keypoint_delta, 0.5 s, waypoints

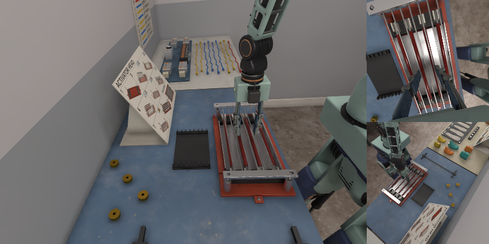R 179 474 612, 0 100 0, 100 0 -4, 47. Base. Camera 564, -5 57 82, 100 8 0

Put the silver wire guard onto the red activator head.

R500521500509500500490500501 B500500500
